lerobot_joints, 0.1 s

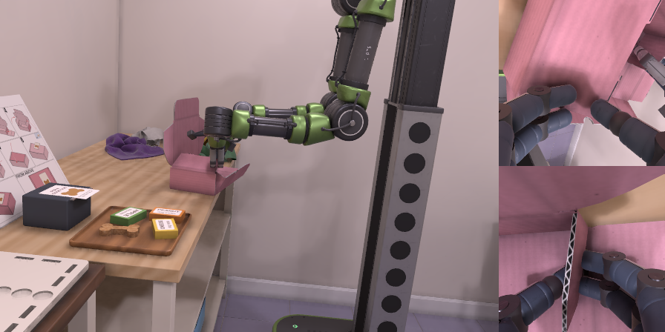R joints -9 -5 92 42 -57 88, 523 -92 21, 40 1 -92, -18 -98 -9, 0, tips 0 -10 144, 12 6 145, -12 2 143. L joints 11 0 92 76 -93 95, 473 107 108, 4 -58 -81, 17 -80 58, 13, tips 0 16 143, 12 -13 143, -12 -15 144. Torso joints 747. Base. Camera 310 1496 414, 4 -97 -22, -99 -6 8
{"right_j1.pos": -9.4, "right_j2.pos": -4.5, "right_j3.pos": 91.7, "right_j4.pos": 42.1, "right_j5.pos": -56.7, "right_j6.pos": 88.4, "right_grip.pos": 0, "right_thumb_x.pos": 0.0, "right_thumb_y.pos": -9.6, "right_thumb_z.pos": 144.2, "right_index_x.pos": 11.5, "right_index_y.pos": 6.3, "right_index_z.pos": 144.7, "right_middle_x.pos": -11.5, "right_middle_y.pos": 2.0, "right_middle_z.pos": 143.0, "left_j1.pos": 10.9, "left_j2.pos": 0.1, "left_j3.pos": 91.6, "left_j4.pos": 75.6, "left_j5.pos": -93.1, "left_j6.pos": 95.2, "left_grip.pos": 10, "left_thumb_x.pos": 0.0, "left_thumb_y.pos": 16.0, "left_thumb_z.pos": 142.7, "left_index_x.pos": 11.5, "left_index_y.pos": -12.9, "left_index_z.pos": 142.7, "left_middle_x.pos": -11.5, "left_middle_y.pos": -15.1, "left_middle_z.pos": 144.2, "t1.pos": 747.4, "forward.pos": 0.0, "left.pos": 0.0, "turn_left.pos": 0.0}

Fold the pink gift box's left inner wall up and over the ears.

{"right_j1.pos": -9.3, "right_j2.pos": -4.0, "right_j3.pos": 88.9, "right_j4.pos": 42.6, "right_j5.pos": -56.4, "right_j6.pos": 87.2, "right_grip.pos": 0, "right_thumb_x.pos": 0.0, "right_thumb_y.pos": 14.8, "right_thumb_z.pos": 130.6, "right_index_x.pos": 11.5, "right_index_y.pos": -11.7, "right_index_z.pos": 136.2, "right_middle_x.pos": -11.5, "right_middle_y.pos": -11.7, "right_middle_z.pos": 137.4, "left_j1.pos": 5.5, "left_j2.pos": -3.4, "left_j3.pos": 101.6, "left_j4.pos": 58.8, "left_j5.pos": -86.5, "left_j6.pos": 97.3, "left_grip.pos": 29, "left_thumb_x.pos": 0.0, "left_thumb_y.pos": 26.4, "left_thumb_z.pos": 145.1, "left_index_x.pos": 11.5, "left_index_y.pos": -26.9, "left_index_z.pos": 146.7, "left_middle_x.pos": -11.5, "left_middle_y.pos": -27.1, "left_middle_z.pos": 147.2, "t1.pos": 746.0, "forward.pos": 0.0, "left.pos": 0.1, "turn_left.pos": 0.0}
